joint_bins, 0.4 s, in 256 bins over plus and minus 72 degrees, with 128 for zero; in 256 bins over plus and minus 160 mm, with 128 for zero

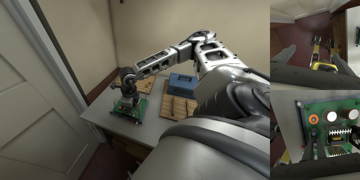R joints 102 61 -119 127 -97 72 31, 337 -236 50, 0 -1 -100, 57 -82 0, 11. L joints 154 50 -111 117 -41 100 -116, 282 192 367, 0 0 -100, 0 -100 0, 110. Torso joints 352. Base. Head -42 42. Camera 101 -56 452, 55 -50 -67, -67 -74 0

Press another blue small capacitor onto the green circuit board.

127 128 128 128 127 127 128 1 128 128 128 128 128 128 128 255 128 128 128 128 128 128
